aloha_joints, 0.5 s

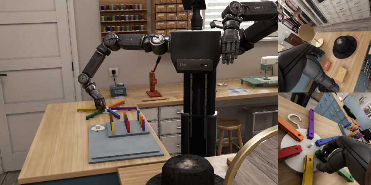R joints 52 102 -113 74 159 -66 -147, 157 -572 32, 0 1 -100, 22 98 1, 25, tips 13 20 105, 20 58 104, 5 58 104, -8 34 56, -18 33 50. L joints 134 47 -117 107 88 -68 60, 538 188 395, 0 0 -100, -100 0 0, 81, tips 13 10 103, 18 -89 104, 3 -90 105, -11 -90 102, -24 -88 86. Torso joints 873. Base. Camera 1707 244 557, -91 -33 -24, -33 94 -4
[2.337, 0.812, -2.034, 1.868, 1.541, -1.187, 1.043, 1.00, 0.013, 0.010, 0.103, 0.018, -0.089, 0.104, 0.003, -0.090, 0.105, -0.011, -0.090, 0.102, -0.024, -0.088, 0.086, 0.913, 1.773, -1.973, 1.286, 2.782, -1.145, -2.564, 0.32, 0.013, 0.020, 0.105, 0.020, 0.058, 0.104, 0.005, 0.058, 0.104, -0.008, 0.034, 0.056, -0.018, 0.033, 0.050, 0.873, 0.000, 0.000, 0.000]

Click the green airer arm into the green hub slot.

[2.338, 0.806, -2.032, 1.863, 1.545, -1.191, 1.042, 1.00, 0.013, 0.010, 0.103, 0.018, -0.089, 0.104, 0.003, -0.090, 0.105, -0.011, -0.090, 0.102, -0.024, -0.088, 0.086, 0.912, 1.775, -1.970, 1.294, 2.770, -1.130, -2.558, 0.35, 0.013, 0.020, 0.105, 0.020, 0.060, 0.105, 0.006, 0.061, 0.106, -0.008, 0.034, 0.056, -0.017, 0.033, 0.050, 0.871, 0.000, 0.000, 0.000]
